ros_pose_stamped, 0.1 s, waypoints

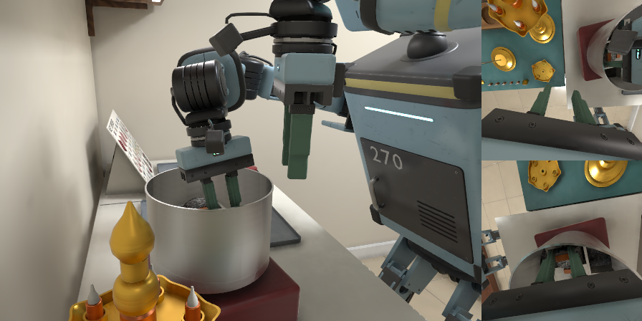R 524 31 1017, -15 16 -98, 99 2 -15, 25. L 493 178 1147, 0 0 -100, -37 -93 0, 40. Base. Camera 699 511 1261, -37 -89 -28, -93 38 2
right_pose: {position: {x: 0.5241, y: 0.0315, z: 1.0170}, orientation: {x: -0.699, y: -0.706, z: -0.002, w: 0.109}}
right_gripper: {position: 0.0247}
left_pose: {position: {x: 0.4934, y: 0.1782, z: 1.1469}, orientation: {x: 0.982, y: -0.191, z: 0.002, w: 0.001}}
left_gripper: {position: 0.0404}
base: {forward: 0.0000, left: 0.0000, turn_left: 0.000}

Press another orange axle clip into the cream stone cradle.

right_pose: {position: {x: 0.5229, y: 0.0398, z: 1.0074}, orientation: {x: -0.699, y: -0.706, z: -0.002, w: 0.109}}
right_gripper: {position: 0.0000}
left_pose: {position: {x: 0.4934, y: 0.1782, z: 1.1468}, orientation: {x: 0.983, y: -0.186, z: 0.000, w: 0.000}}
base: {forward: 0.0000, left: 0.0005, turn_left: 0.000}
